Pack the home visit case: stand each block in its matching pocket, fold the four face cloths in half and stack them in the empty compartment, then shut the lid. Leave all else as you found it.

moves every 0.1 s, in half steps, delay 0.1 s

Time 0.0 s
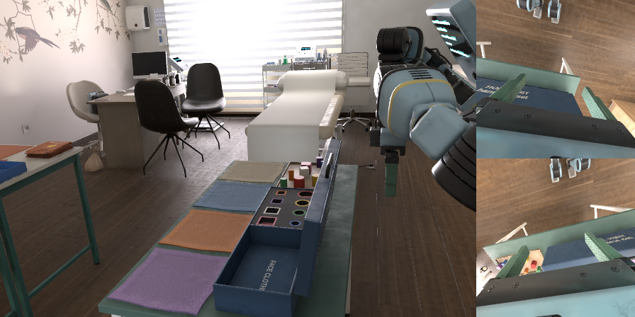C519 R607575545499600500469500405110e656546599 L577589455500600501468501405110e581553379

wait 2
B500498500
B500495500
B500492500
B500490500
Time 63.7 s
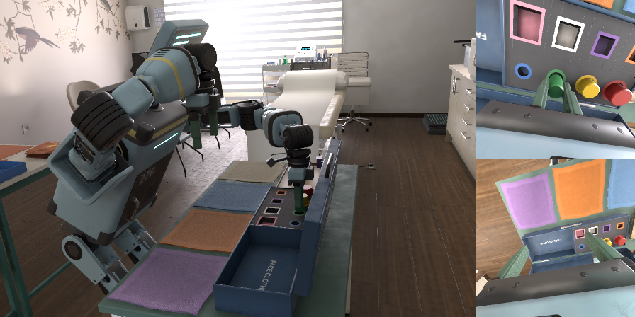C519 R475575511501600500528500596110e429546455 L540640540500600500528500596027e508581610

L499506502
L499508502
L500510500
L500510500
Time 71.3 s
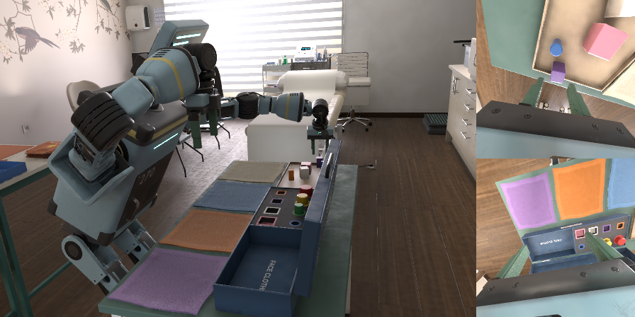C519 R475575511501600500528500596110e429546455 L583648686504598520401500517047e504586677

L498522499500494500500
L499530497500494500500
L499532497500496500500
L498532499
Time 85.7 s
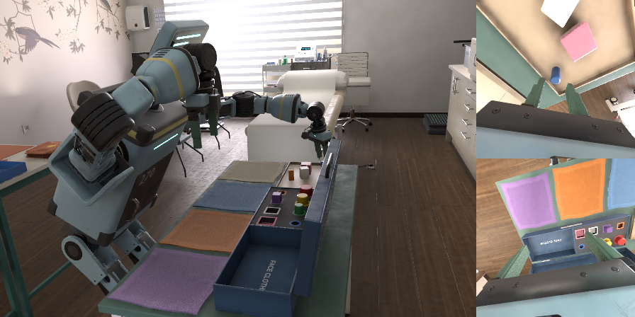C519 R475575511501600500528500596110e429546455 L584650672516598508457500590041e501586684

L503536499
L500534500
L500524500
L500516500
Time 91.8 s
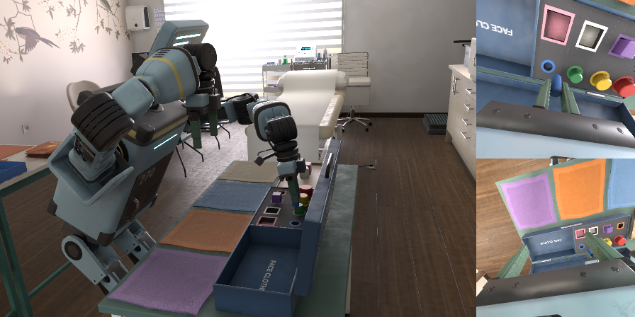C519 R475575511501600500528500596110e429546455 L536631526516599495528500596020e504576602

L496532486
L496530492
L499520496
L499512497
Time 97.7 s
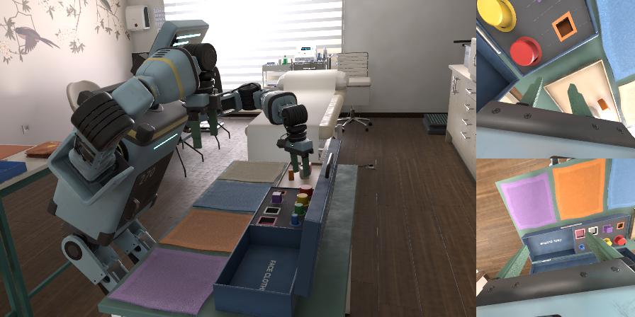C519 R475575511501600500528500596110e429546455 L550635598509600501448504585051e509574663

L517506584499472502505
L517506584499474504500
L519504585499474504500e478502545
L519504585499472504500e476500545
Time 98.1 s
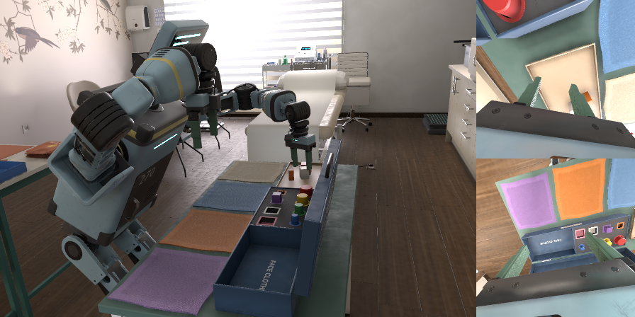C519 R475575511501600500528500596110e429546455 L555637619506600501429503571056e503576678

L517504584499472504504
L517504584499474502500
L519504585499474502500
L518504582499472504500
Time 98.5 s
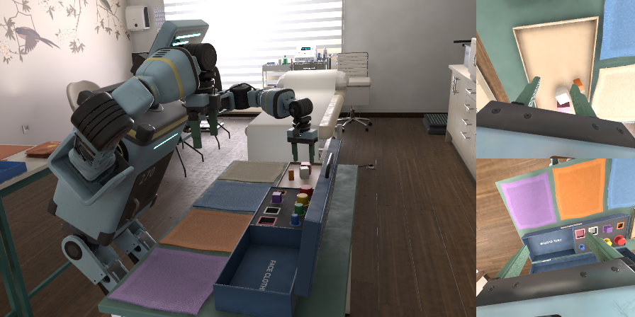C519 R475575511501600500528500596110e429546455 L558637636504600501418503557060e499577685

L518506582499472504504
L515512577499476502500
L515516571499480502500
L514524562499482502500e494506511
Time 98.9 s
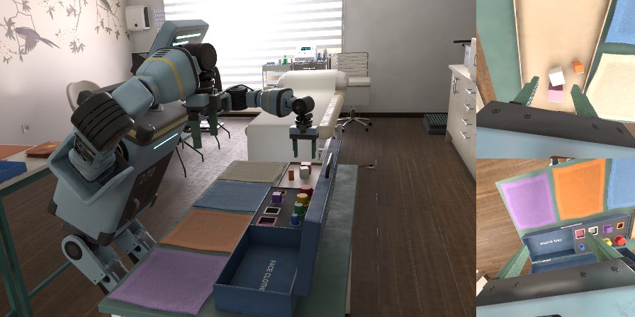C519 R475575511501600500528500596110e429546455 L562640656501600501407501538064e494580692

L511530553499484502500
L510530544500488500500
L508526537500490500500
L506520525
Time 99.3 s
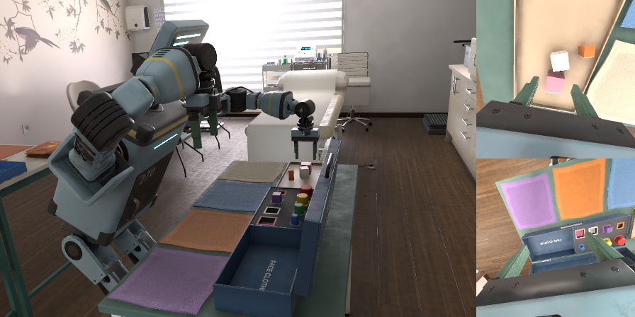C519 R475575511501600500528500596110e429546455 L564646666500600500404500528064e493582694

L504512514500496500500
L500506506
L499502502
hold
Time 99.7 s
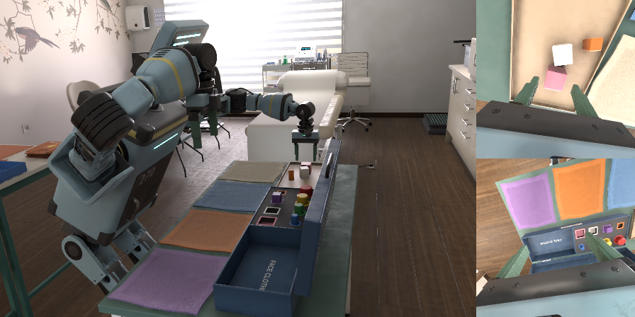C519 R475575511501600500528500596110e429546455 L565648668500600500403500526064e493583694

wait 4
L500504500
L501510503
L503520503
L501528503
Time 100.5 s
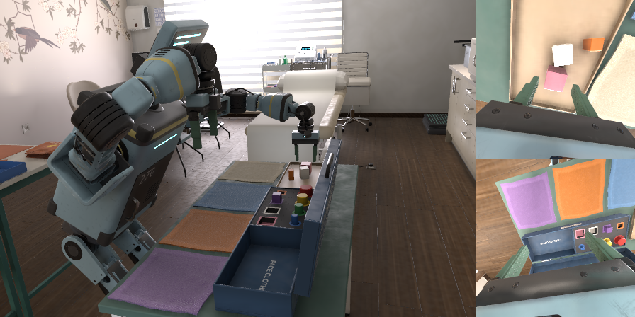C519 R475575511501600500528500596110e429546455 L565649668500600500404500526064e493584694

L499532502
L501532503
L501522503
L500514500
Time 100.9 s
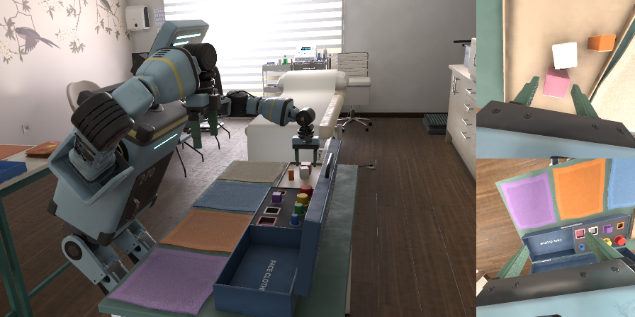C519 R475575511501600500528500596110e429546455 L565656668500600500403500526064e493586693

L500506500
hold
L500500500500500500495
hold
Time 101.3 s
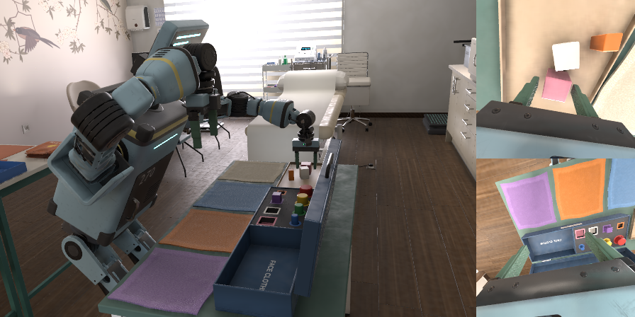C519 R475575511501600500528500596110e429546455 L565658669500600500404500526064e494587693

L500500500500500500495
L500500500500500500495
hold
L500500500500500500495
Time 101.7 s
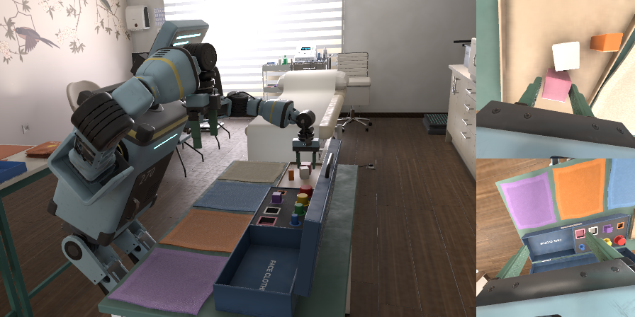C519 R475575511501600500528500596110e429546455 L565658669500600500403500526054e494587693

hold
L500500500500500500495
hold
L500500500500500500495
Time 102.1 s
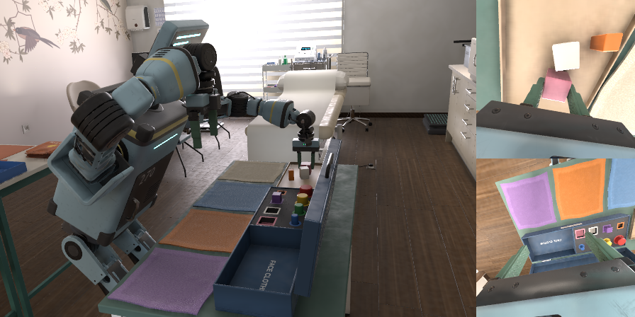C519 R475575511501600500528500596110e429546455 L565658669500600500403500526044e494587693

hold
L500500500500500500495
hold
L500500500500500500495
L500500500500500500504
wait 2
L500492500
L500484500
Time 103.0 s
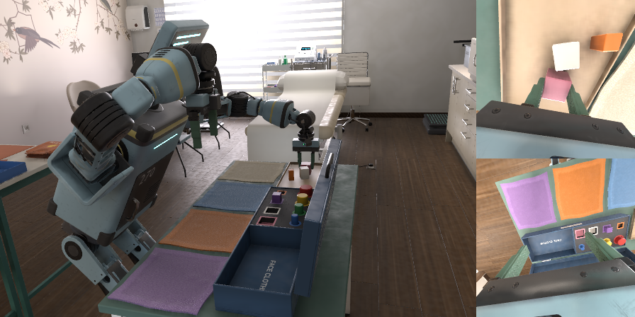C519 R475575511501600500528500596110e429546455 L565657669500600500403500526041e494587693

L500470500
L499456497
L497444490500504500500
L494440481500510500500e500470500
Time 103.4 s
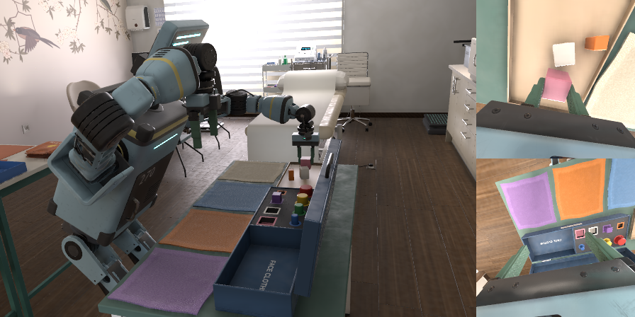C519 R475575511501600500528500596110e429546455 L565648668500600500404500527041e493584694

L488440466502514501500e499472497
L482440454499518502500e502478494
L479446446499522502500
L477450439500526500500
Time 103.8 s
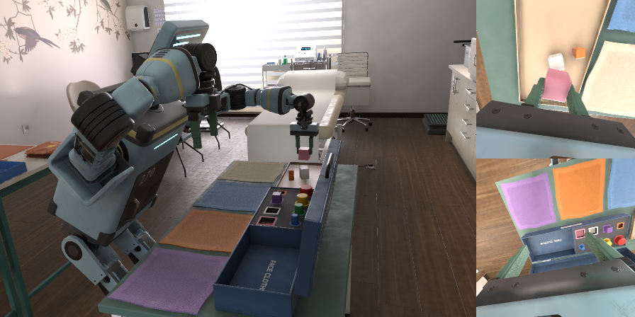C519 R475575511501600500528500596110e429546455 L561635658500600500408500540041e493578694

L475462432500526500500
L474474428499526502500
L471488424499526502500
L470496422500526500500
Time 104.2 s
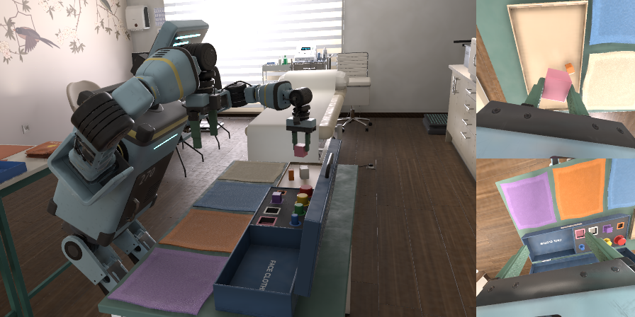C519 R475575511501600500528500596110e429546455 L556629642500600500419500558041e495576690

L471500420500526500500e515488476
L471500420500526500500e519486469
L471500420499526502500e520492467
L470500422499524502500e521496465
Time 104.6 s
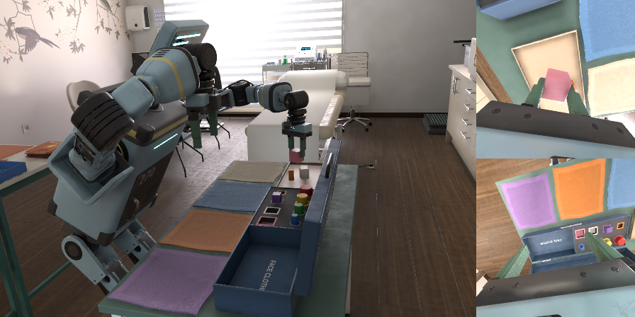C519 R475575511501600500528500596110e429546455 L549629624500600501432499573041e499574683

L471500420500526500500e523496459
L469500419498526499500e521492459
L471500420498526499500e520490456
L470500422500526500500
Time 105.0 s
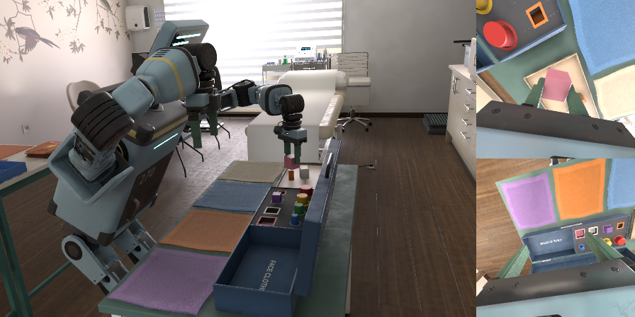C519 R475575511501600500528500596110e429546455 L543629606500600500448500585041e504572674

L471500420500526500500
L471500420499526502500
L471500420499526502500
L471498420500526500500
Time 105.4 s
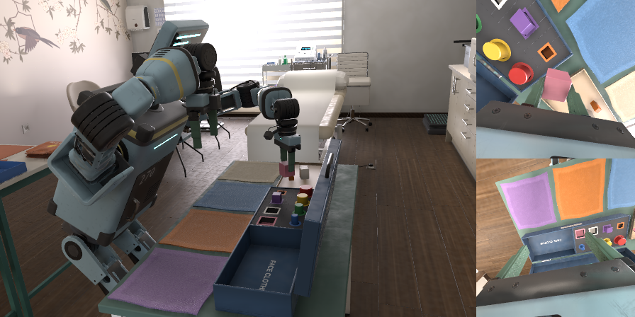C519 R475575511501600500528500596110e429546455 L536629588499600500466499594041e509572661

L471500420500526500500e513494432
L471500420498526499500e509490431
L471500420498526499500
L470500422500526500500
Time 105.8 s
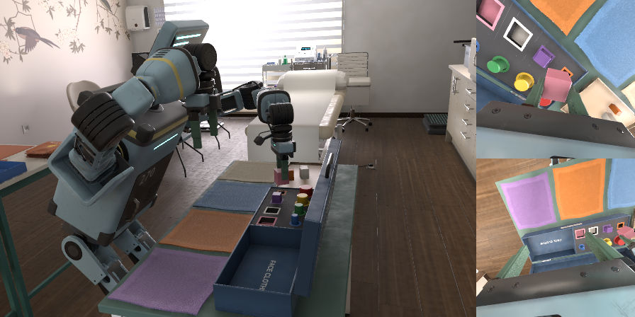C519 R475575511501600500528500596110e429546455 L529629570500600500486500599041e511570645

L471498420500526500500
L471500420500526500500
L471500420498526499500
L471500420498526499500
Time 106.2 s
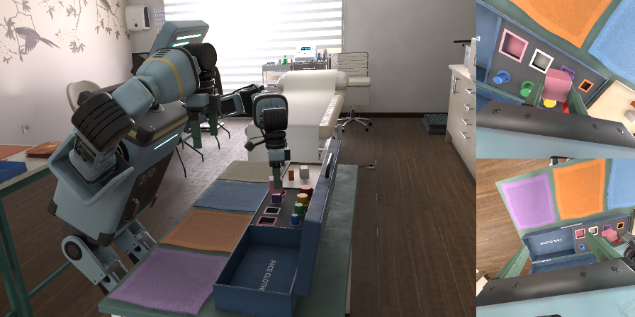C519 R475575511501600500528500596110e429546455 L523629552500600500506500600041e511571629

L471500420500526500500
L472502422500526500500e480498423
L474506434498520499500e482500437
L480514447498516499500
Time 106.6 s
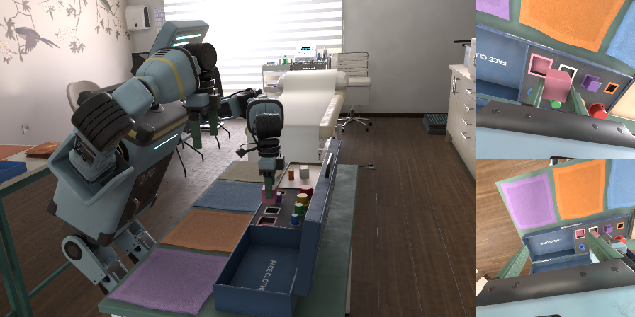C519 R475575511501600500528500596110e429546455 L517630536500600500524500597041e507572613

L487524464500510500500
L493530478500504500500
L496530488
L498528493
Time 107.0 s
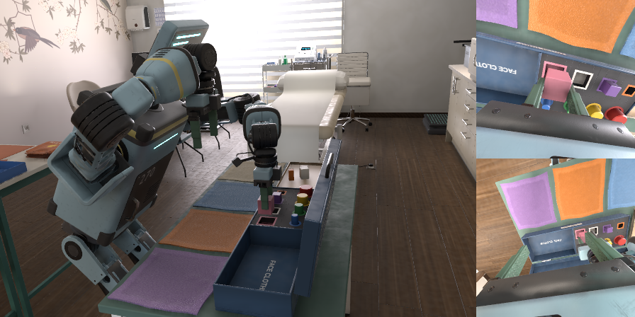C519 R475575511501600500528500596110e429546455 L514636530500600500529500596041e506576607

L498520495
L499512497
hold
hold
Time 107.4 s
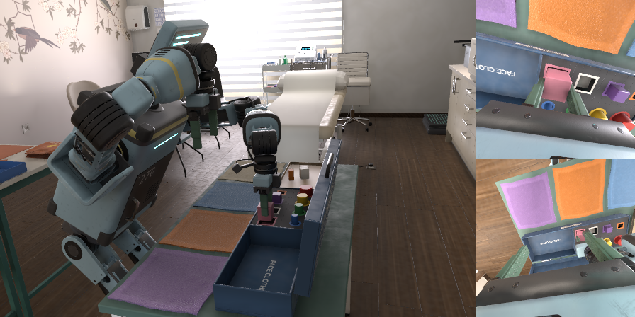C519 R475575511501600500528500596110e429546455 L514639529500600500529500596041e506578606

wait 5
L500500500
L501502498
L503504499
L503506499
L503508499
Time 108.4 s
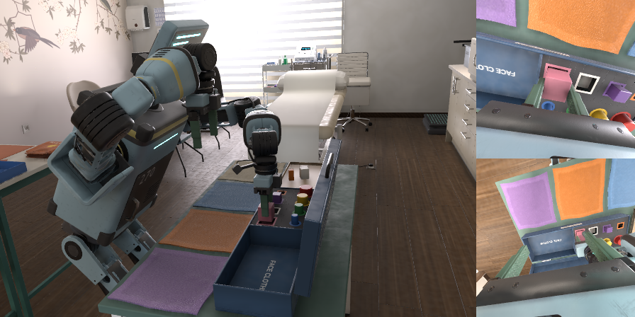C519 R475575511501600500528500596110e429546455 L515640529500600500529500596041e506578606

L500510500
L500510500
L500510500
L500510500
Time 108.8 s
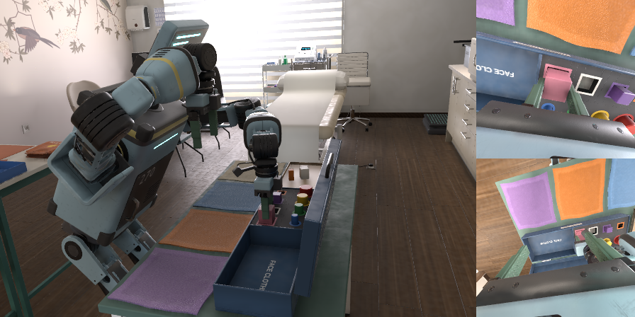C519 R475575511501600500528500596110e429546455 L515642529500600500529500596041e506579605

L500510500
L500510500
L500510500
L498510499
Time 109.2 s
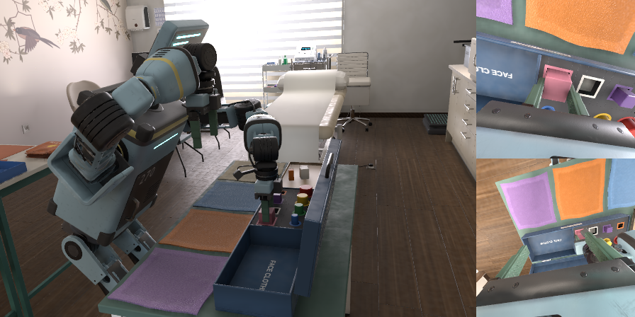C519 R475575511501600500528500596110e429546455 L515644529500600500529500596041e506581605

L498510499
L500510500
L500508500
L500500500
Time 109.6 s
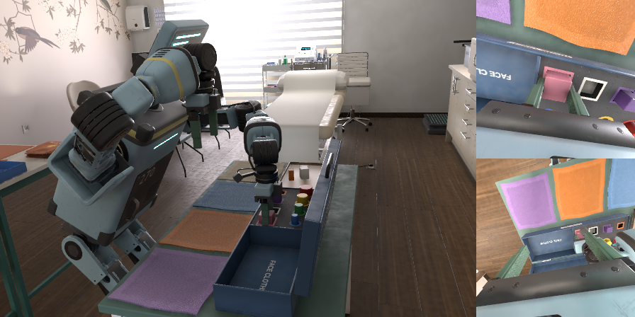C519 R475575511501600500528500596110e429546455 L515646529500600500529500596041e506582605

hold
hold
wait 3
L500500500500500500514
hold
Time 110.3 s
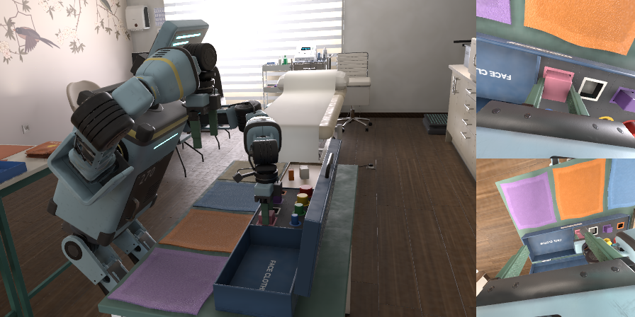C519 R475575511501600500528500596110e429546455 L515646529500600500529500596041e506582605

hold
hold
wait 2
L499494496
L499486496
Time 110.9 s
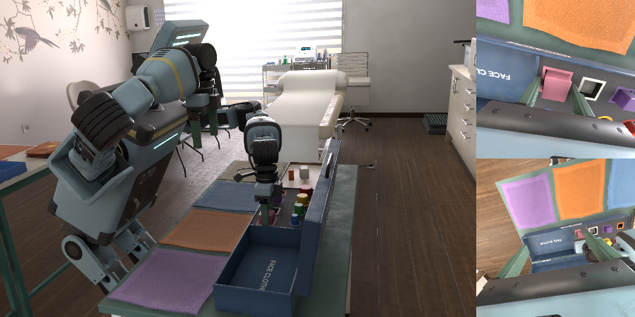C519 R475575512501600500528500596110e429546455 L515646530500600501529499596055e506581605

L499472496
L500462500
L504458514
L510460527500498500500
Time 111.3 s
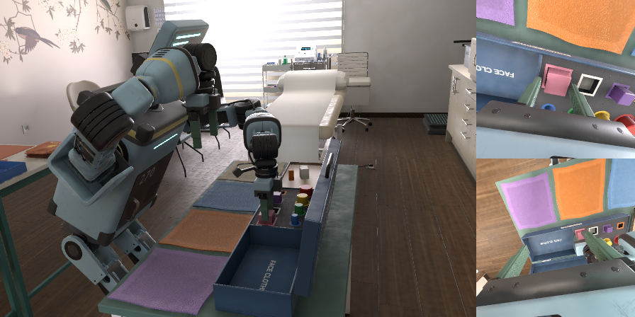C519 R475575511501600500528500596110e429546455 L515639529500600500529500596055e506577607

L518468545500496500500
L523476561500494500500
L527488573500494500500
L528496578499494502500
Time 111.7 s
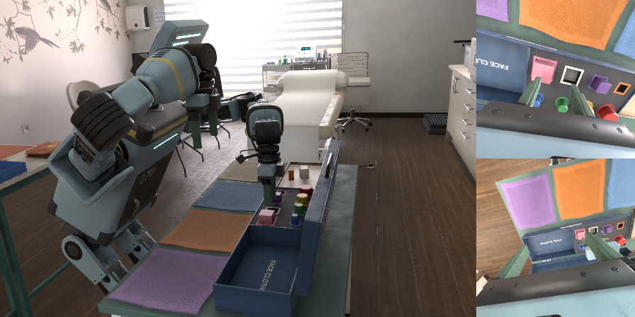C519 R475575511501600500528500596110e429546455 L519633540500600500525500597055e510574620

L529502580499492502500
L529504580500492500500
L530504578500494500500e507492572
L530504578502494501500e501494570
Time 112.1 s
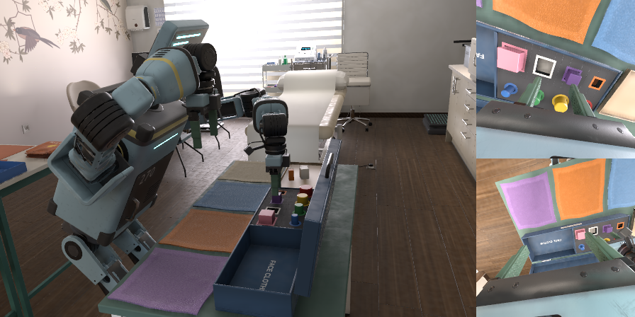C519 R475575511501600500528500596110e429546455 L525633556500600499521501598055e512575633

L530504578502492501500
L529508580500492500500
L529506580500492500500
L528506578500494500500
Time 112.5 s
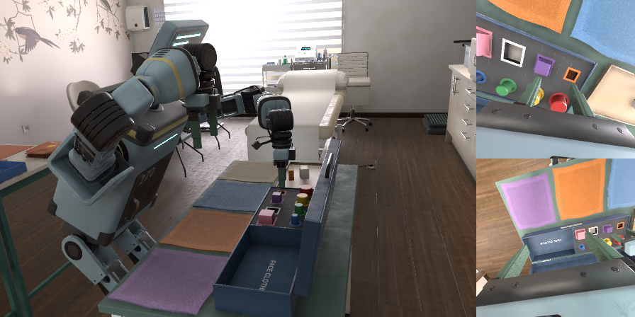C519 R475575511501600500528500596110e429546455 L532634576500600499515501599055e511575653

L528506578500494500500
L529506580502492501500e485502561
L530504578502492501500e482500557
L531504576500494500500e483502555
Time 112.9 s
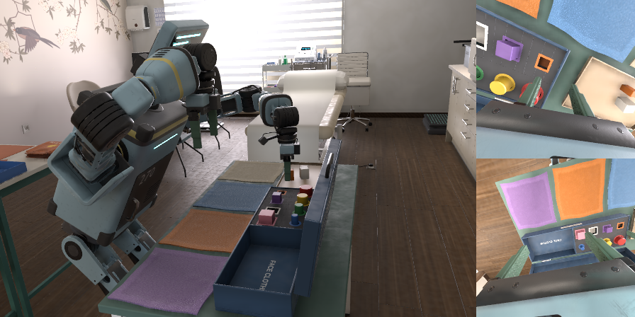C519 R475575511501600500528500596110e429546455 L539636594500600500509500600055e508576667

L530506578500494500500
L529504580500492500500
L532504579500492500500
L530506578500494500500
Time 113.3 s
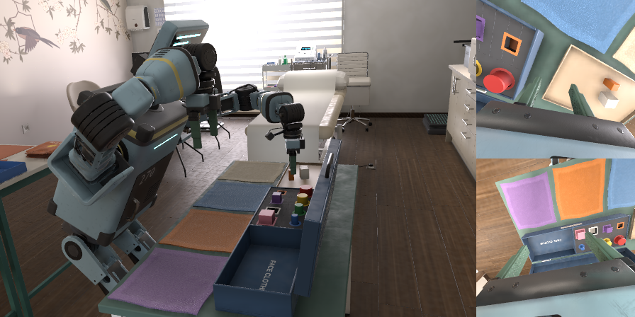C519 R475575511501600500528500596110e429546455 L545636611500600499504501600055e503578678

L530506578500494500500
L530506578502492501500
L530506578502492501500e481498531
L529506576501494498500
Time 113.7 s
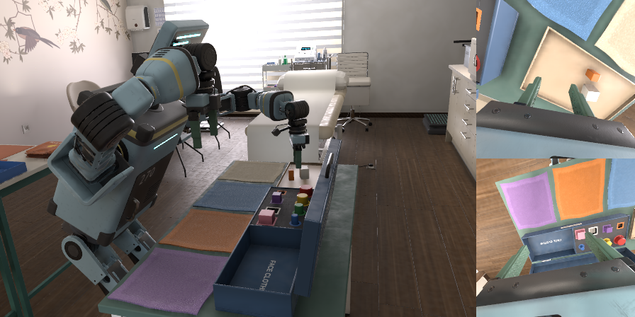C519 R475575511501600500528500596110e429546455 L552638629499600500498500600055e498579686

L526510571501494498500
L524518564500494500500
L523524557500496500500
L521530550500496500500
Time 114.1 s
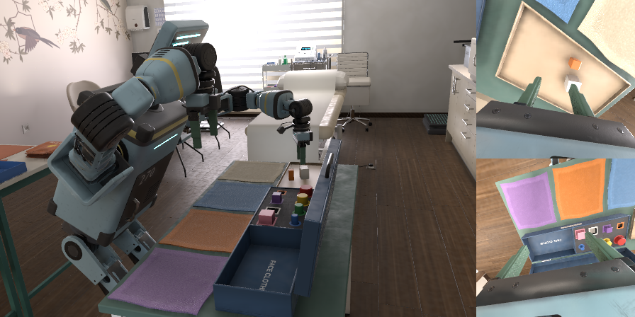C519 R475575511501600500528500596110e429546455 L558641644500600499494501600055e495582691

L516530539
L512528534501498498500
L509520524501498498500
L505512515
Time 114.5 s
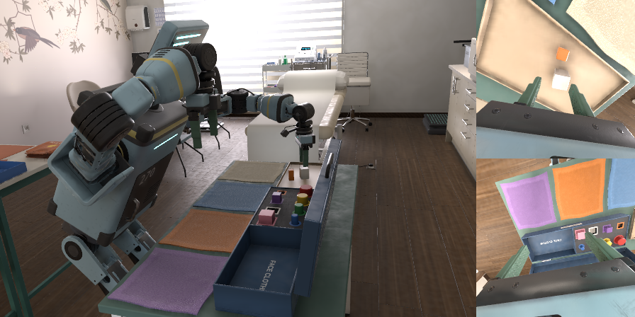C519 R475575511501600500528500596110e429546455 L561647653500600499492501600055e494584692

hold
hold
hold
hold
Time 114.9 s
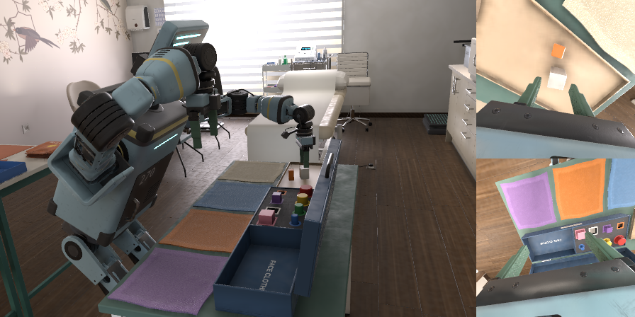C519 R475575511501600500528500596110e429546455 L561648654500600500492501600055e494584692

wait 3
L500504500
L499510502
L501520503
L501528503502500501500
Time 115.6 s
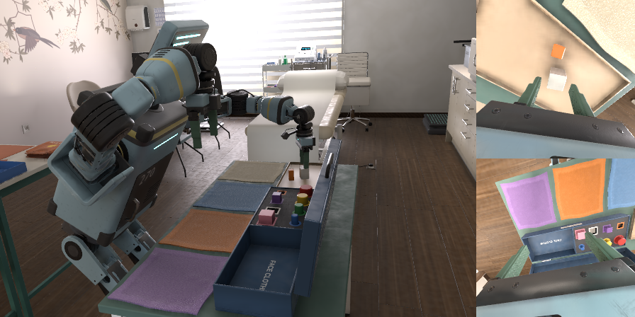C519 R475575511501600500528500596110e429546455 L561650654500600500492500600055e494585692

L499532502
L497530501
L500522500
L500514500
